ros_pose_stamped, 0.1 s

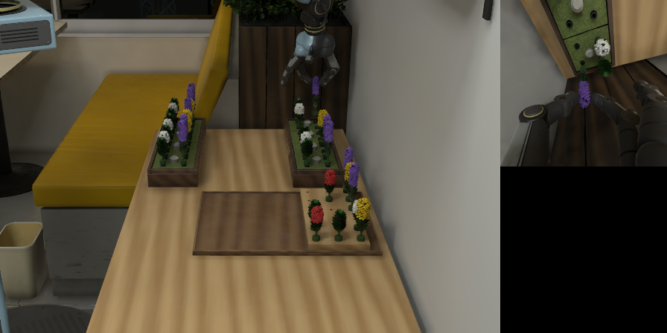R 982 -26 193, 25 26 -93, -66 75 3, 20, tips 0 -22 175, 30 96 176, 0 21 178, -30 94 176. Base. Camera -223 -1707 780, 46 80 -39, 87 -50 0
pose: {position: {x: 0.9817, y: -0.0258, z: 0.1928}, orientation: {x: -0.342, y: 0.922, z: 0.077, w: 0.166}}
gripper: {position: 0.0196}
thumb: {thumb_x: 0.0000, thumb_y: -0.0216, thumb_z: 0.1753}
index: {index_x: 0.0303, index_y: 0.0956, index_z: 0.1758}
middle: {middle_x: 0.0000, middle_y: 0.0213, middle_z: 0.1779}
ring: {ring_x: -0.0303, ring_y: 0.0944, ring_z: 0.1763}
base: {forward: 0.0000, left: 0.0000, turn_left: 0.000}

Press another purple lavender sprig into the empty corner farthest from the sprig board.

pose: {position: {x: 0.9816, y: -0.0263, z: 0.1928}, orientation: {x: -0.342, y: 0.922, z: 0.077, w: 0.166}}
gripper: {position: 0.0042}
thumb: {thumb_x: 0.0000, thumb_y: -0.0137, thumb_z: 0.1722}
index: {index_x: 0.0303, index_y: 0.0952, index_z: 0.1760}
middle: {middle_x: 0.0000, middle_y: 0.0060, middle_z: 0.1726}
ring: {ring_x: -0.0303, ring_y: 0.0941, ring_z: 0.1764}
